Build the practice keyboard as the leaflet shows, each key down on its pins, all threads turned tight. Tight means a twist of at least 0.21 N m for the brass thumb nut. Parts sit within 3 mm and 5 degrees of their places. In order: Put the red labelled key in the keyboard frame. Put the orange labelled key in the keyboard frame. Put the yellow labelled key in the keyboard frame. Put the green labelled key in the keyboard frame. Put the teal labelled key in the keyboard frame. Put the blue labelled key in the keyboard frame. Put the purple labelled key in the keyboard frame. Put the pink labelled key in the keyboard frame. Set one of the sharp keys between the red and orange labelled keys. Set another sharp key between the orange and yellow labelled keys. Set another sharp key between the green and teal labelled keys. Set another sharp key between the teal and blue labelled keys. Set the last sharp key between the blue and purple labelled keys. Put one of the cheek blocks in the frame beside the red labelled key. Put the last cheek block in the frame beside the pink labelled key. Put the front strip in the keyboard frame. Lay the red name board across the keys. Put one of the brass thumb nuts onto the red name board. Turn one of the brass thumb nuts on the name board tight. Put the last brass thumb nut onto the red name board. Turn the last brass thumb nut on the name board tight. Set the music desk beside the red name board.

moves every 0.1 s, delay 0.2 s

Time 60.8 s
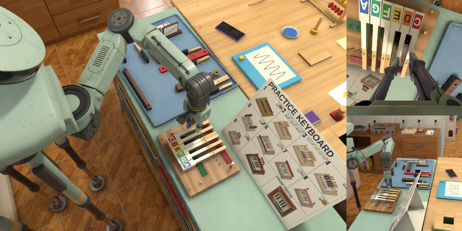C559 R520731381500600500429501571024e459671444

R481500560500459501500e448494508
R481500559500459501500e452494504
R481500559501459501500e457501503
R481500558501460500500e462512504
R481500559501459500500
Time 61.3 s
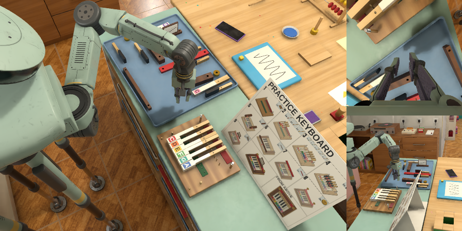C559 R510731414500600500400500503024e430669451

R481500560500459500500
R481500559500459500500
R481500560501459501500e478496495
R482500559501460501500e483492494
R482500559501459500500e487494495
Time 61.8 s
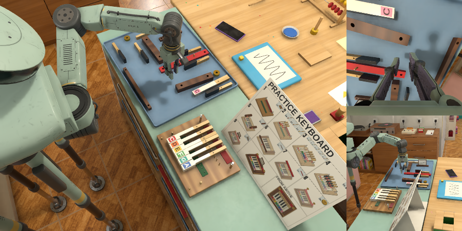C559 R499731447500600499427500431024e410673451

R481500559501459500500e491497497
R482500558501460500500e496499499
R482500559501460500500e501499500
R481500560501461500500e505500501
R482501558501467500500e511493500
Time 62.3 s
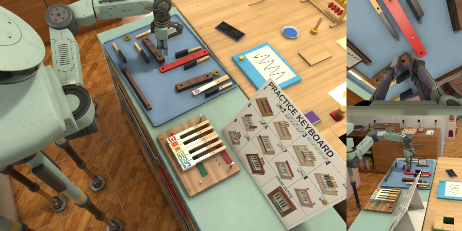C559 R489731479500600499497499400024e404671449

R482502559501472500500e520483498
R483502556501480500500e523491501
R485504552502486500500e522507506
R488508543502492500500e519514508
R492510531
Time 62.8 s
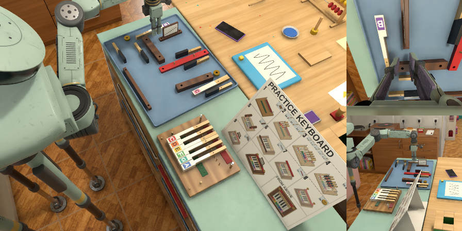C559 R479732511500600499548499412024e412668449

R496511518501500500500
R499511508
hold
R501502500
hold
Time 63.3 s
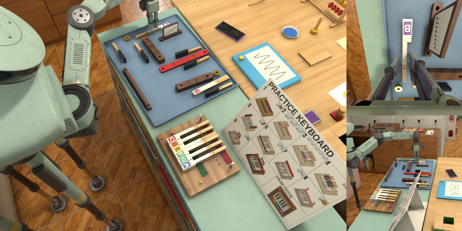C559 R475738523500600499553499415024e419675452

hold
R501507500
R502513500
R501515500
R501512499
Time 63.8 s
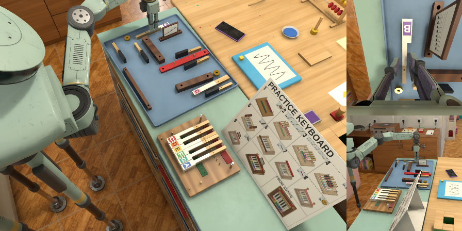C559 R475740523500600500553500415024e418675453

hold
R500502500
hold
R500500500500501500476
hold
hold
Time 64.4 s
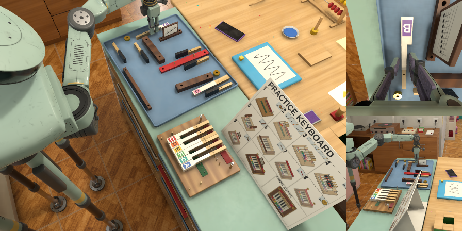C559 R476744522500600500553500415024e418678453

hold
hold
hold
hold
hold
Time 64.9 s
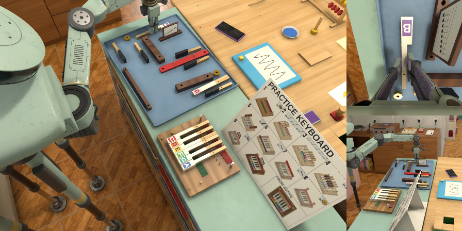C559 R476744522500600500552500414012e418678453

hold
hold
R500493500
R500483500
R500468500e505484496
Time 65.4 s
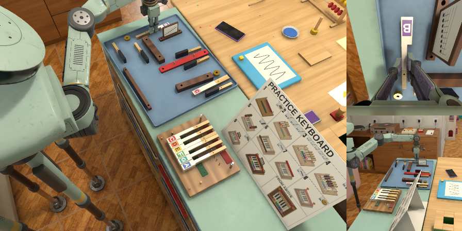C559 R476744522500600500552500414011e418678453

R500457499e507479494
R502454493e504478493
R506460484500502500500e498478492
R510475470500505501500e487478490
R514487457499509500500e480480490
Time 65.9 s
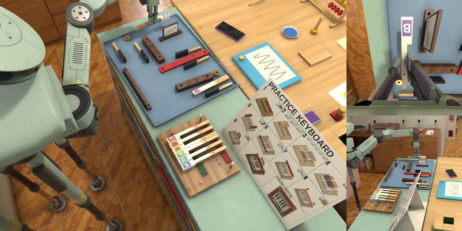C559 R476726521500600500552500414011e419669451

R517495447499516500500e476491493
R519499441499523500500e477501497
R520501439499529500500e481510501
R520500439499534500500
R520500438499539500500
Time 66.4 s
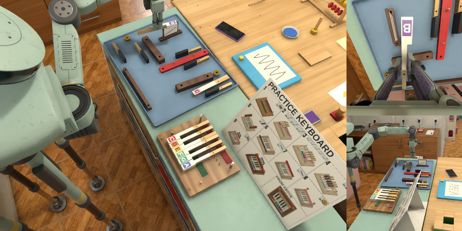C559 R484718497500600501529501404011e409662446

R520501438498540500500
R521501438498540500500e505503502
R521500439499540500500e510501502
R521500439499540500500e515503504
R521501438499541500500e520505506
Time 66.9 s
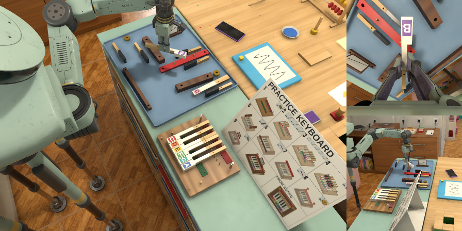C559 R495719464500600501461501408011e406664447

R520501439499540500500e525505506
R520500438499540500500e530504505
R521500437499541500500e536505504
R521500439499540500500e541506503
R521500438499540500500e547505500
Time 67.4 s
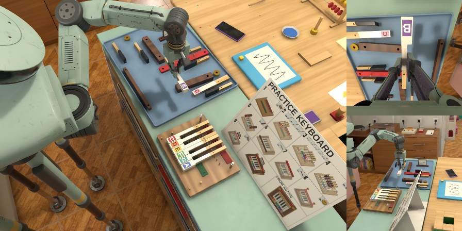C559 R505719430500600501408500460011e418665449

R520500438499540500500e549504497
R520501439499540500500e552505493
R520501437499540500500e555505489
R520500440499537500500e555504484
R520500439499536499500e556505479
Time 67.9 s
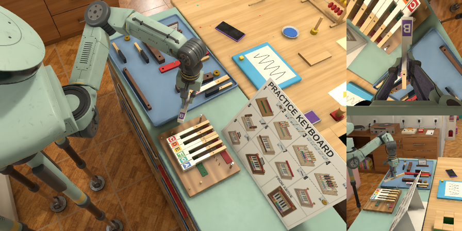C559 R516719396500600501406499535011e443667448

R520503440499530499500e553503474
R520506440500525500500e552501469
R519510443500518500500e548502467
R517515447499512499500e541504468
R513522461499506499500
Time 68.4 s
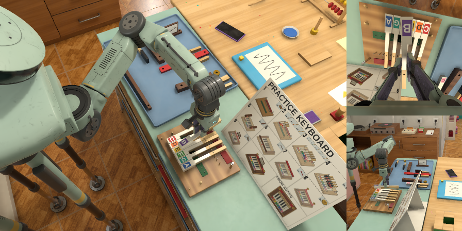C559 R527720363499600501444499583011e473669435

R508525476
R504521489
R501514498
R500507501
hold
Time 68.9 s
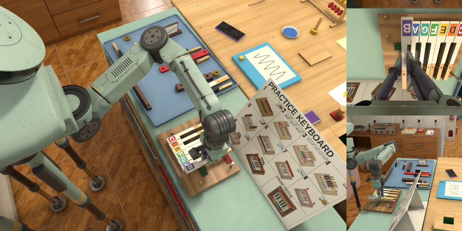C559 R533731345500600500454499589011e488673423

hold
hold
R500501500
R501503500
R500504500
R500505500
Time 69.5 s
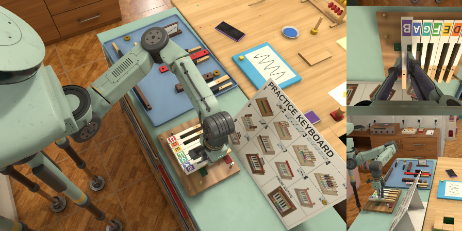C559 R533733345500600500454500589011e488674424

R500505500
R500505500
R500504500
R500504500
R500505500
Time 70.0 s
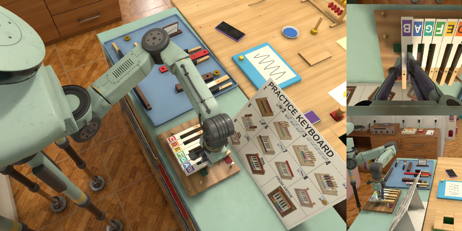C559 R533735345500600500454500589011e489675424

R500505500
R500505500
R500505500
R500504500
hold
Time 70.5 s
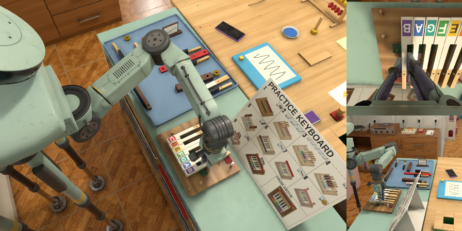C559 R533738345500600500454500589011e489677424

hold
R500500500500500500510
hold
hold
hold
hold
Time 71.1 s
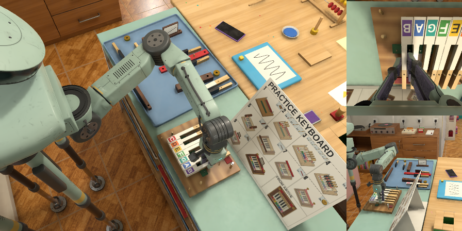C559 R533739345500600500454500589017e489677424

R499501501500500500493
hold
hold
hold
hold
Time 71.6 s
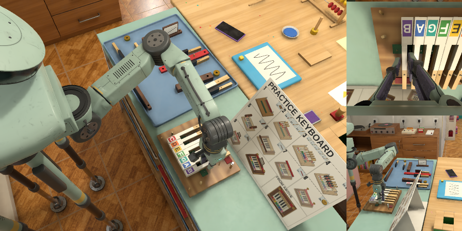C559 R533739345500600500454500589016e489677424

R501493500
R501485503500500500511e496490500
R501476515
R502472528
R503476543
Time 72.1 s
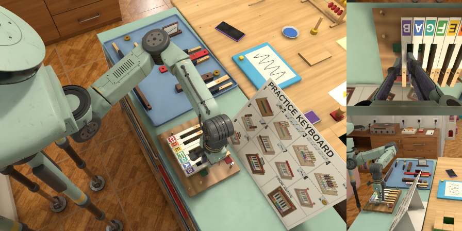C559 R533736346500600500454500589014e488675424

R504483555500499500500e469497526
R504489562e466501527
R504494561501499500500e468505524
R505498561501498500500e470505520
R505500564e471506518
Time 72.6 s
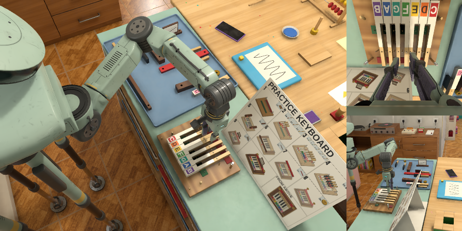C559 R535724370500600499453501588025e474673437

R505501563500499501500e474506515
R505501562500499501500
R504503562501498500500
R504506562
R504511558501499500500e486508507
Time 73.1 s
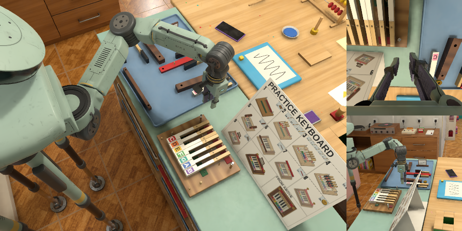C559 R537724404499600499451501587025e459677446

R504516552e491508505
R503522538e495511504
R503525523e495514504
R502521511e497511503
R500513502e500504501
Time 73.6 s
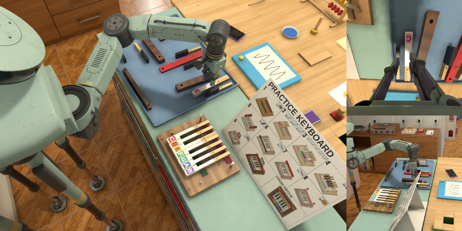C559 R539731433499600499449500586025e452683450

R500507499e498503501
Re500501500
hold
hold
R500506500
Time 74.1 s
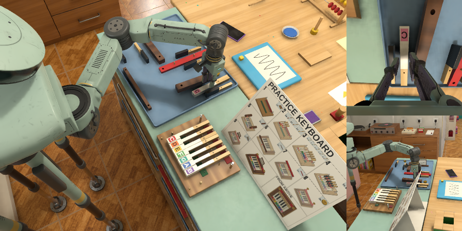C559 R540738436500600500449500586025e451686451

R500512500
R500513500
R499510500
R499506500
hold
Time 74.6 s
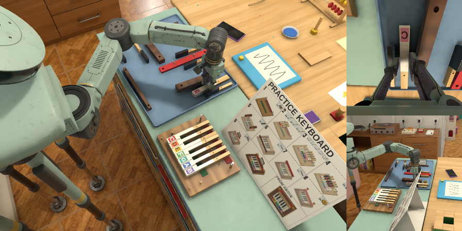C559 R540742436500600500449500586025e451688451

hold
R500500500500500500475
hold
hold
hold
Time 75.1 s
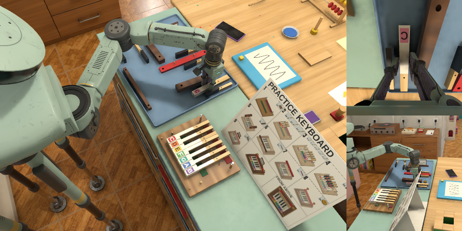C559 R540743436500600500449500586024e451689451

hold
hold
hold
hold
R500493499
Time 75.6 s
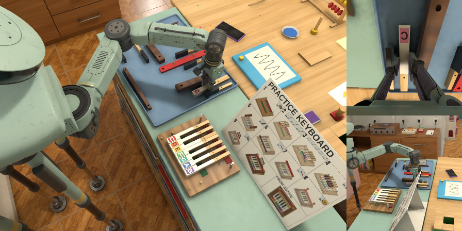C559 R540743436500600500449500586022e451689451

R500484498
R498472494e499485498
R495463488e499479497
R490462476e497479497
R486469465e497483497
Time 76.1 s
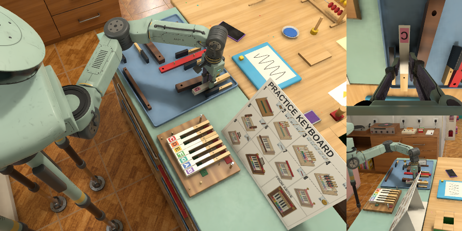C559 R539737434500600500449500586021e451686451

R485480461e496487498
R486490463e500492498
R488496470499501500500e500496499
R491499476
R491499474
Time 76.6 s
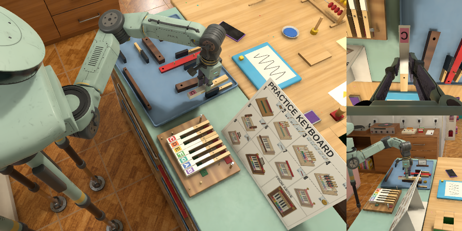C559 R532722417500600501449499586021e449677449

R490500467500501501500
R489500456e511494495
R489500446499501500500e517491491
R492500441499501500500e525490487
R497500441e532490483
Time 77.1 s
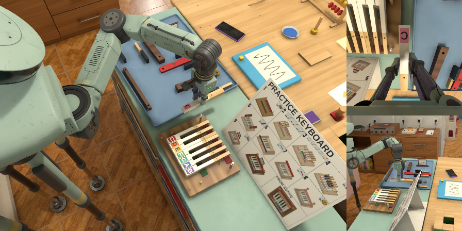C559 R527722400500600501451499587021e452675448

R502500446499501500500e533491481
R504500454
R505500465499501500500
R506500471
R507501471
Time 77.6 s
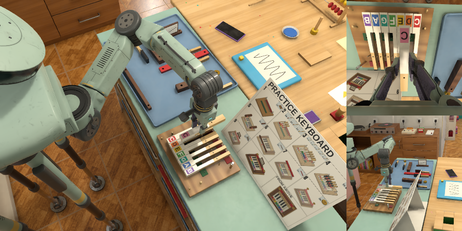C559 R525722370500600500452500588021e468670439

R508502466e524494479
R510505458500501500500e529494473
R510509455e532498469
R508515463e526503475
R506519475
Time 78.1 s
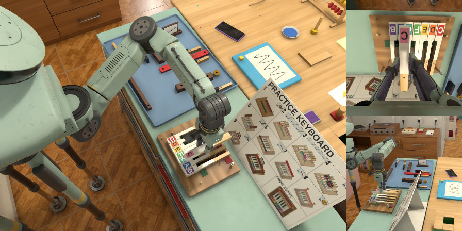C559 R529723351499600500453500588021e482668427

R503517487
R501512496
R500506500500500499500
hold
hold
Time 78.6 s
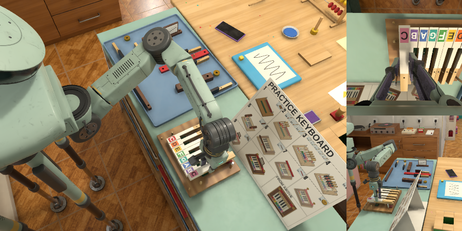C559 R532731339499600500453500588021e491670419

hold
R500501501
R500503501
R500505500
R500505500
R500505500
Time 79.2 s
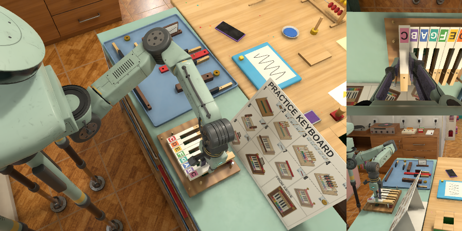C559 R532732339500600500453500589021e491671420

R500505500
R500505500
R500505500
R500504500
hold
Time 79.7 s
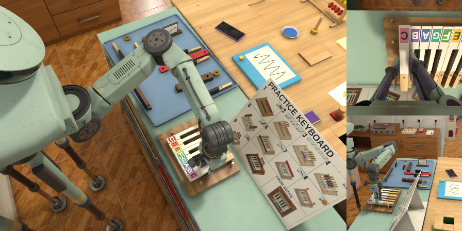C559 R532735339500600500453500588021e491672420

hold
hold
R500500500500500500510
hold
hold
hold
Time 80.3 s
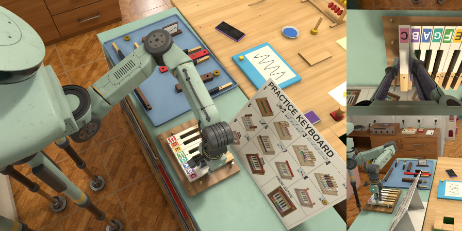C559 R532736339500600500453500588022e491673420

hold
R500500500500500500493
hold
hold
hold
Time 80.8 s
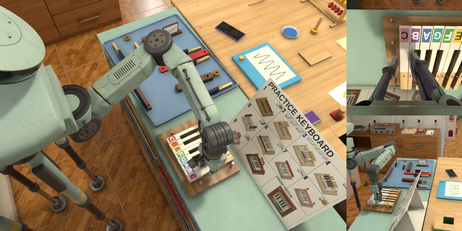C559 R532736339500600500453500588030e491673420

hold
R500494501
R501487505
R502482518e488491509
R504481532e480492518
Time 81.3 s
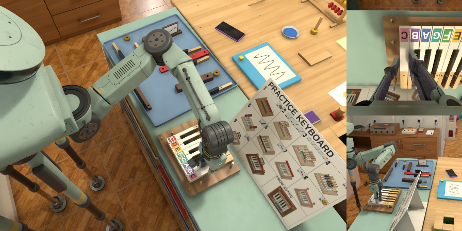C559 R532735340500600500454500589025e491673420

R507484544e475498525
R508489555e471502528
R508494559e470504527
R508497560e471506525
R509498559e474507521
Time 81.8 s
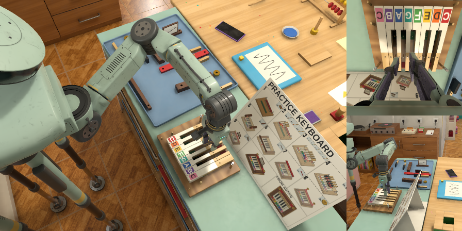C559 R535727362500600500453500589025e480670430

R509499559e475506518
R509500560e477508516
R509501561501499500500e478507514
R508503558e482506511
R508504557e485507509
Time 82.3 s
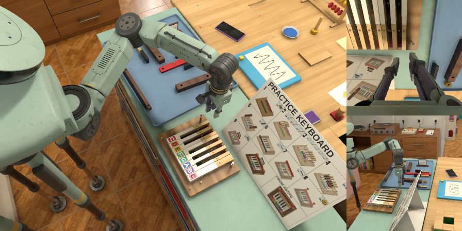C559 R540726395500600499453501588025e465675442

R508507556e489508507
R507511551e491508506
R506515539
R504518526
R503516513
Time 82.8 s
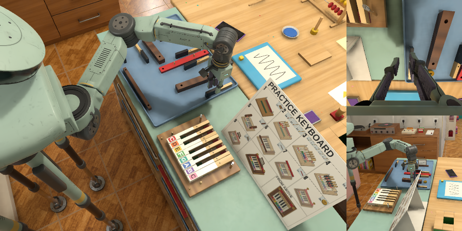C559 R544730424500600500453500588025e458679447

R501511504
R500506500
hold
hold
hold
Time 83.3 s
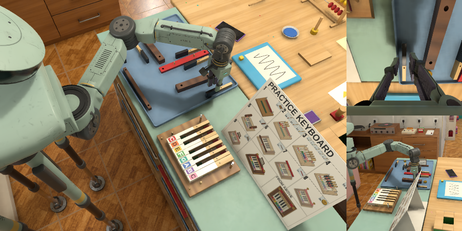C559 R545736429500600500453500588025e457683448

R500506500
R500512500
R500513500
R500509500
R500505500
R500502500
